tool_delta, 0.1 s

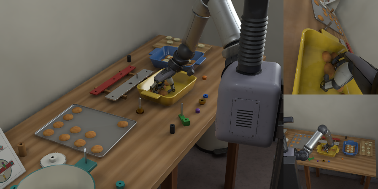R 61 818 1440, 0 100 0, -99 0 -15, 24, tips 13 14 90, 14 64 91, 6 37 60, -8 34 53. Base. Camera 822, -1 49 87, 100 3 0

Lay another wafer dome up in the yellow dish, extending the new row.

R500500482500500500501t500500500i500501501m500500502r500500502
